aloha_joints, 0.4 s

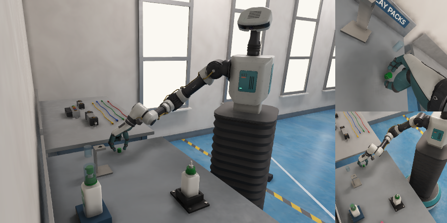R joints -3 49 95 17 -65 57, 427 -557 845, 3 -2 -100, 70 -71 3, 35, tips 15 22 125, 24 72 125, 6 72 125, -10 40 66, -21 39 59. Torso joints 360. Base. Camera 1320 180 1375, -86 -44 -28, -46 89 2
[-0.053, 0.855, 1.661, 0.293, -1.127, 1.000, 0.37, 0.015, 0.022, 0.125, 0.024, 0.072, 0.125, 0.006, 0.072, 0.125, -0.010, 0.040, 0.066, -0.021, 0.039, 0.059, 0.360, 0.000, 0.000, 0.000]

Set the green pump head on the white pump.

[-0.049, 0.834, 1.642, 0.274, -1.112, 0.990, 0.35, 0.015, 0.025, 0.125, 0.024, 0.069, 0.125, 0.006, 0.069, 0.125, -0.010, 0.040, 0.066, -0.021, 0.039, 0.059, 0.360, 0.000, 0.000, 0.000]
